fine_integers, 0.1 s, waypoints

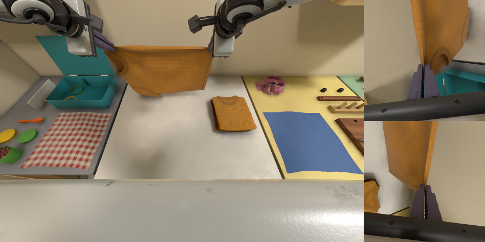R 626 -114 1085, 73 -1 -68, 68 0 73, 3. L 630 275 1085, 73 -1 -68, -68 1 -74, 4. Base. Head 0 57. Camera 140 0 1321, 54 0 -84, 0 -100 0
62578,-11373,108465,17384,17292,7486,336,62957,27519,108536,-17265,17455,-7683,375,0,0,0,0,9995

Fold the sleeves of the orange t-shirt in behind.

62594,-11378,108570,17392,17227,7609,20,62980,27540,108463,-17251,17437,-7694,0,24,2,-5,13,9964
